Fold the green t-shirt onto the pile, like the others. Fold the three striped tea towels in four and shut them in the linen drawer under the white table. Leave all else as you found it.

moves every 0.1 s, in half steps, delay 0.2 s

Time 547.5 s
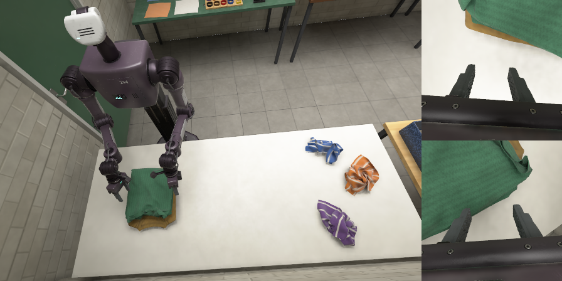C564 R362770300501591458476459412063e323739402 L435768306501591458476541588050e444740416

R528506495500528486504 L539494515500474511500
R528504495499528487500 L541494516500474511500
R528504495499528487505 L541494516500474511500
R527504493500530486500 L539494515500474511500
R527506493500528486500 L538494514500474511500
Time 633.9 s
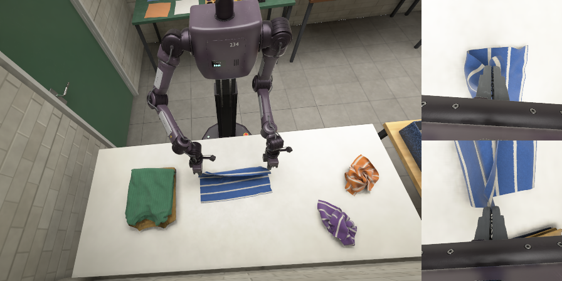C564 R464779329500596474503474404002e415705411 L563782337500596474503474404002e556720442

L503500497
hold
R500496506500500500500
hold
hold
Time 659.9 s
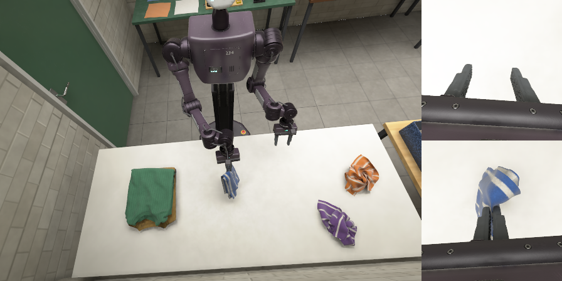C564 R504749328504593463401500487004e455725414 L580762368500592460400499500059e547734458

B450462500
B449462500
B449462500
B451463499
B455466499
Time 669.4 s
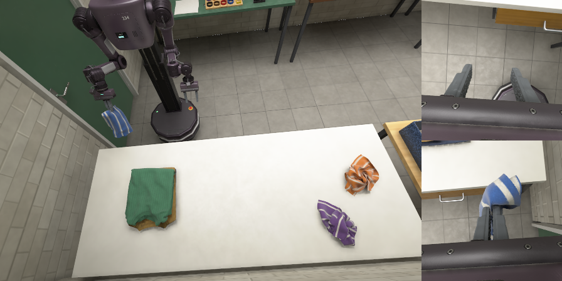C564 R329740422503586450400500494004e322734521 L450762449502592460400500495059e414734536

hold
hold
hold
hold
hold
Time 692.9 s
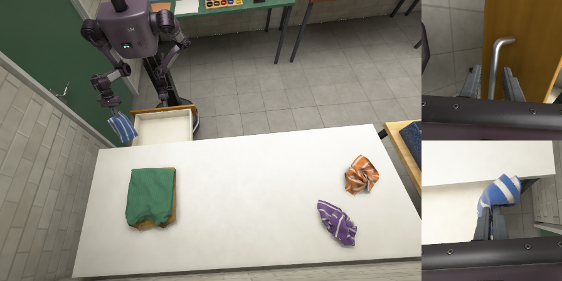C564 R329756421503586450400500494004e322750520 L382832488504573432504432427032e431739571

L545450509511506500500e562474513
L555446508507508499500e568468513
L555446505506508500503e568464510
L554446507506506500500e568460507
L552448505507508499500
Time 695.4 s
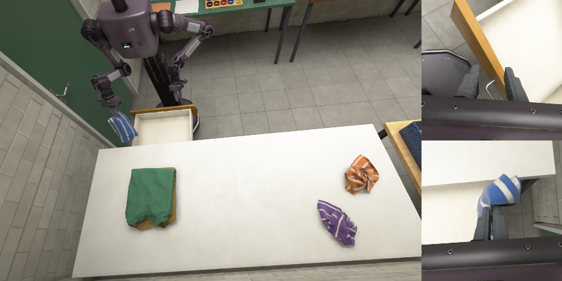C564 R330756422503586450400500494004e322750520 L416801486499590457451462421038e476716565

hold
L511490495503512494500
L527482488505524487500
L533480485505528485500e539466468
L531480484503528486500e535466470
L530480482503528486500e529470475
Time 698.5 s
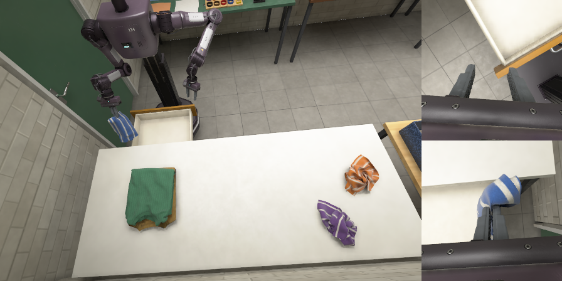C564 R330756422503586450400500494004e323750521 L444783473483594470415501553050e491694556

R511500500502518490500
R518502499500526486500
R518504499500528483500
R518502499500530480500
R520502500500530483500
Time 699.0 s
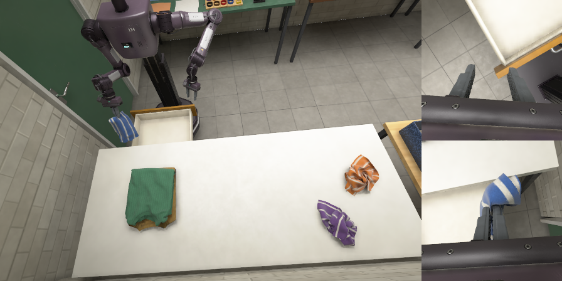C564 R332757421503587450400506506004e319751520 L444783473483594470415501553050e491694556

R520502500500528483500
R518502499500528483500
R518502499502530482500
R517502500502530482500
R518502499500528483500
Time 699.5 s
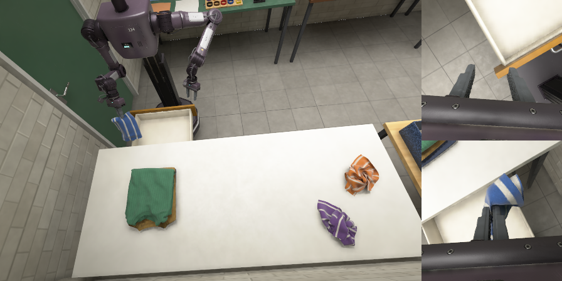C564 R338758420503587450408522533004e312751519 L444783473483594470415501553050e491694556

R518504499500528483500
R517506500500530483500
R513510502500530483500
R508514500503528483500
R508514500505528485500
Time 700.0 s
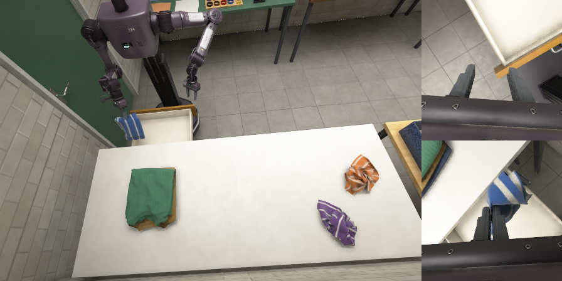C564 R344759420503587450426535558004e306751516 L444783473483594470415501553050e491694556

R508514500505530485500
R508514500505530485500
R508516500505530485500
R507516502503530483500
R507516502503530483500
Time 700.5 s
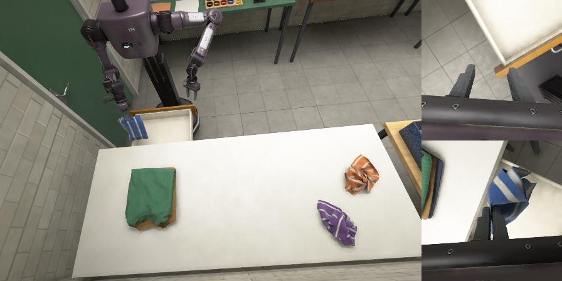C564 R346763419502588453449541575004e302751514 L444783473483594470415501553050e491694556

R510516502505528485500
R508514500505530485500
R510514502505530485500
R507526502509524489500
R501552501518512496500
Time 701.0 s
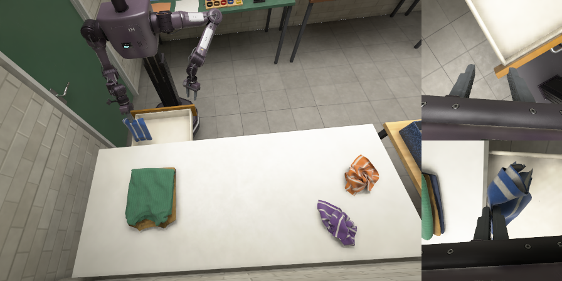C564 R350769419502590457482543589004e301750513 L444783473483594470415501553050e491694556

R499574501525502501500
R499580501528500501500
R499562501523500500500
R499528501511500500500
R497504503
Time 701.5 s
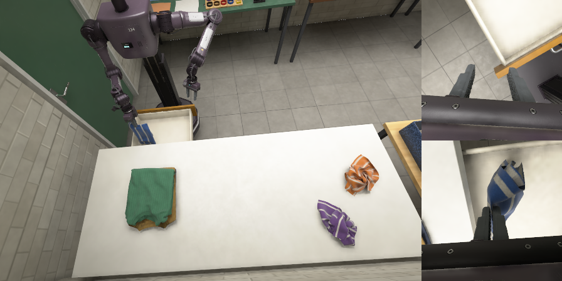C564 R351784419502597474494526596004e309751511 L444783473483594470415501553050e491694556

hold
hold
hold
hold
R497500500
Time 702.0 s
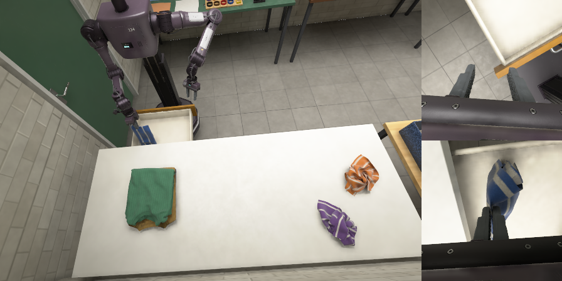C564 R351788419501598479494521598004e311750510 L444783473483594470415501553050e491694556

hold
R496498501
hold
hold
hold
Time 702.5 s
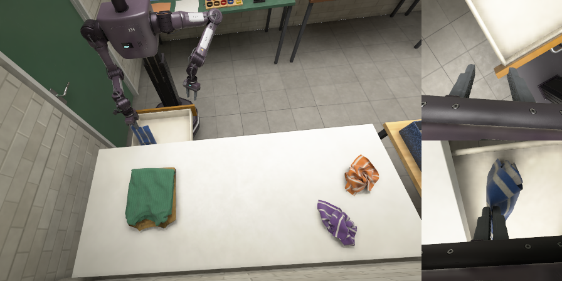C564 R351788419501598479494521598004e311750510 L444783473483594470415501553050e491694556

hold
hold
hold
R495500541497500500500
R490502579
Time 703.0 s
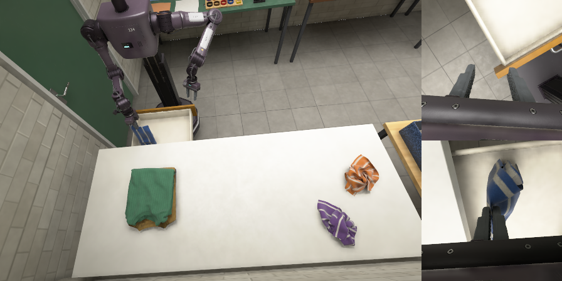C564 R350788419501598479494521598004e311750510 L444783473483594470415501553050e491694556

R485502594497500500500
R487502590497500500500e455498568
R491506575497500500500e455494551
R494510561497500500500e455490537
R496510554
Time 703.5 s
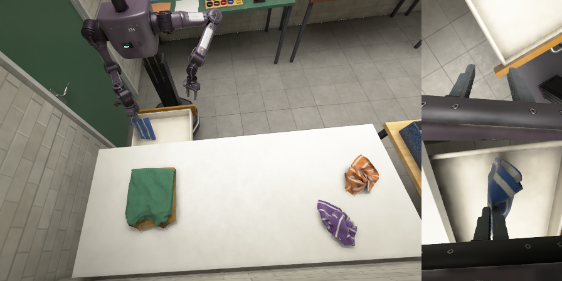C564 R348789437501597476494524597004e301751526 L444783473483594470415501553050e491694556

R496508554497500500500
R495508555496502498500
R495508552
R495512535
R497516517
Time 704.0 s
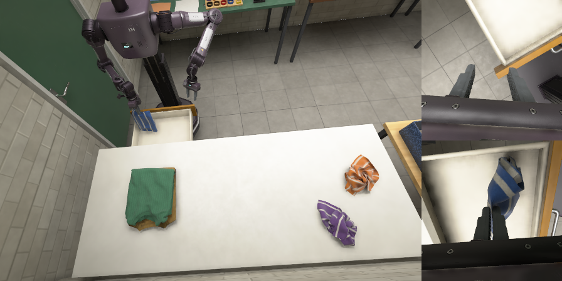C564 R347791453501596473494527596004e286747534 L444783473483594470415501553050e491694556

R500518511503500500500
R498518507503500500500
R499518493503500500500
R499516479504500499500
R501516472506500500500
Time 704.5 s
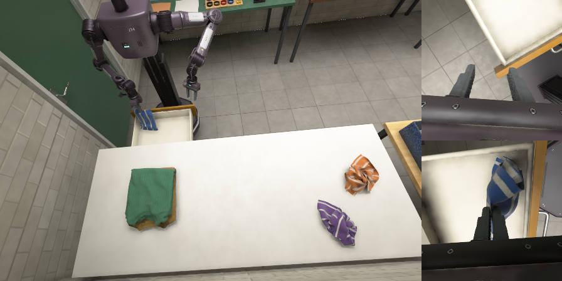C564 R347795458501596474494526596004e281745534 L444783473483594470415501553050e491694556

R501518469504500502500
R499520462504500502500
R499526459506500500500
R501528458507500499500
R502526459507500499500
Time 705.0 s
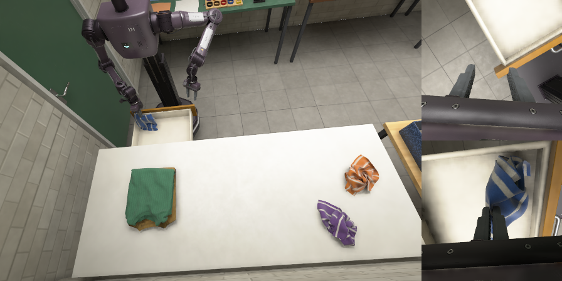C564 R347801451501597478494522597004e291749532 L444783473483594470415501553050e491694556

R502526465506500500500
R501526472506500500500
R499526473506500500500
R499528473506500500500
R499528473506500500500
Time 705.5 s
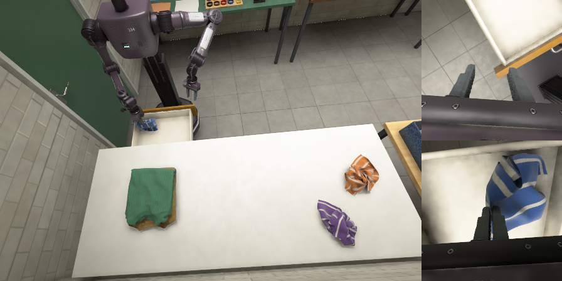C564 R348809439501599485494515599004e301751524 L444783473483594470415501553050e491694556

R500524477
R499514487503500500500
hold
R499498501
hold
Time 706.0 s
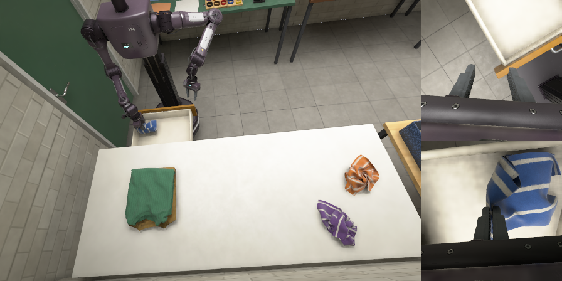C564 R349816432501599490494510599004e306751517 L444783473483594470415501553050e491694556

hold
hold
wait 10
R497462517496500498500
R497426531492502500500
R495414538490502501500
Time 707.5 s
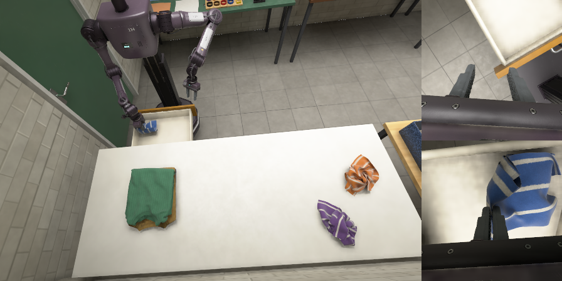C564 R349816432501599490494510599004e306751516 L444783473483594470415501553050e491694556

R495418538492500500500
R495428538490500498500
R496438540489500500500e472494532
R496442540486500500500e465492528
R495446541487500498500e458490526
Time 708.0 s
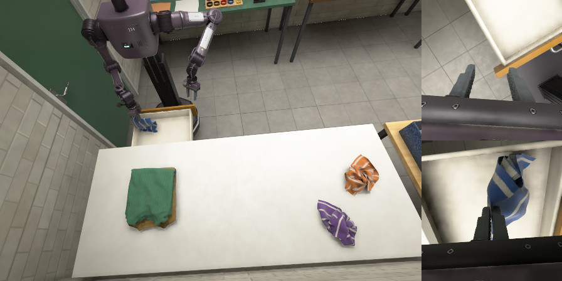C564 R348795442501598480494520598004e301751529 L444783473483594470415501553050e491694556

R495466547492500500500e449486522
R496488551494500500500e437480513
R496496554493500498500e429474504
R496498554493500498500e425470494
R496498554494500500500e420464477
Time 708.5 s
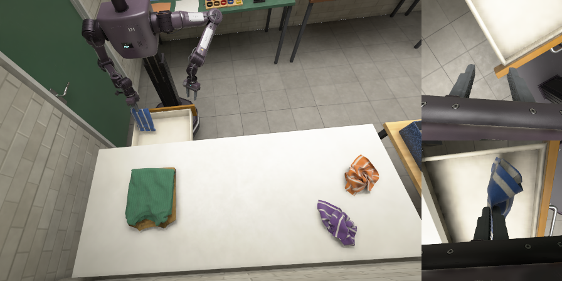C564 R347784454501596471494530595004e287747535 L444783473483594470415501553050e491694556

R496498551496500498500e423462466
R496504534499500499500e452474476
R497508514e489492494
R498508504503500500500e503500503
R498508504e503502503
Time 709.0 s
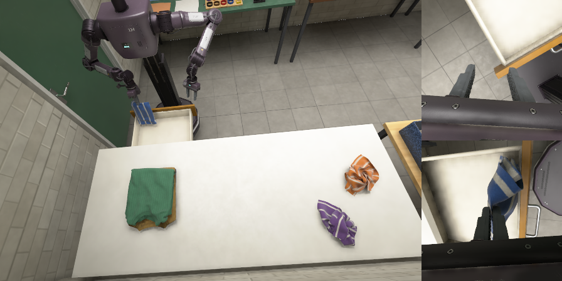C564 R346784466502594466495534594004e267738529 L444783473483594470415501553050e491694556

hold
hold
hold
hold
hold
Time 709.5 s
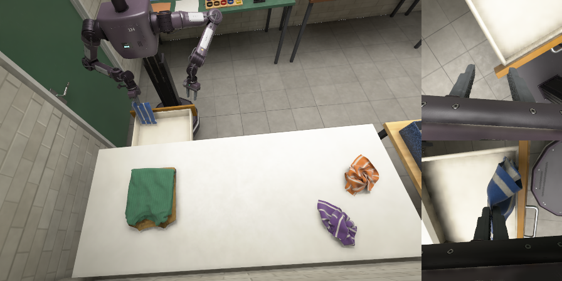C564 R346786467502594467495533594004e267738530 L444783473483594470415501553050e491694556

R499508499501500499500
R499518496503500500500
R500520494504500502500
R500518492506500500500
R500516480506500500500
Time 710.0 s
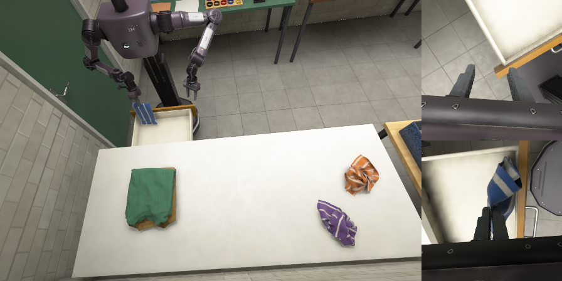C564 R346788467502595469495532595004e268739531 L444783473483594470415501553050e491694556

R501514469506500500500
R499514462506500500500
R499514462506500500500
R501516458506500500500
R501518455506500500500
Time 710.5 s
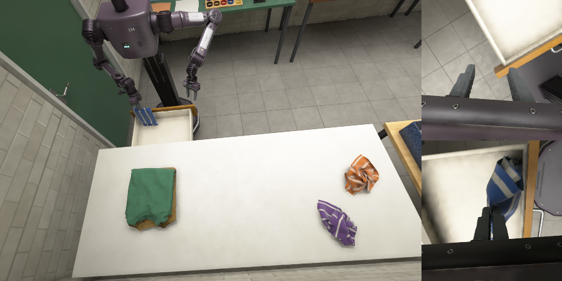C564 R347793460502597474494526596004e281745537 L444783473483594470415501553050e491694556

R500520456506500500500
R500520456506502500500
R501520460506502500500
R501520466
R501520469503500500500
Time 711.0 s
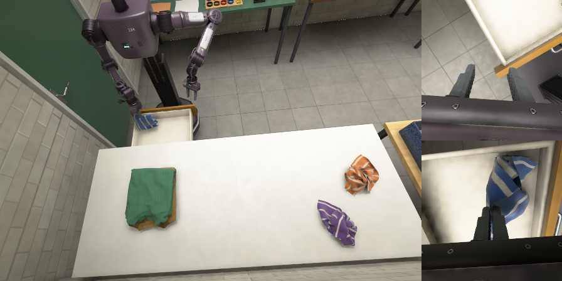C564 R348799447501598481494519598004e296750532 L444783473483594470415501553050e491694556

R501520469504500499500
R501520469506500500500
R501522469
R501524469503500500500
R501526472
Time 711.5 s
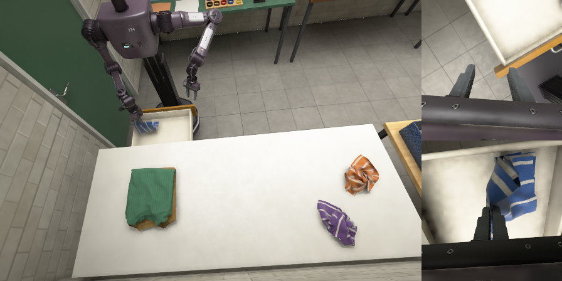C564 R348805437501599485494515599004e304751524 L444783473483594470415501553050e491694556

R499528473503500500500
R499528473503500500500
R501528472503500500500
R501526475e508494462
R500514486e503494475
